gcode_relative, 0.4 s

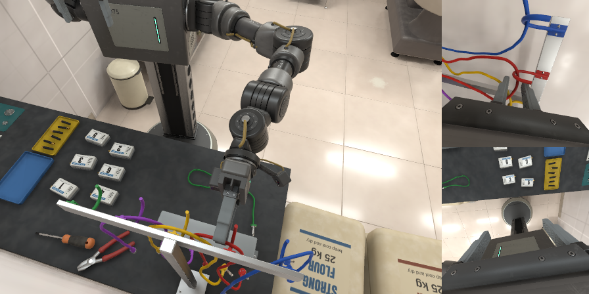R 314 -43 466, 0 0 -100, 0 -100 0, 110. L 834 401 425, 98 -14 -16, 15 -8 98, 26. Base. Camera 953 410 879, -55 -6 -83, -14 99 2

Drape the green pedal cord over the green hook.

T2 G91 G1 X-31.2 Y3.7 Z-0.8 A6.0 B3.9 C-1.1 S26.2
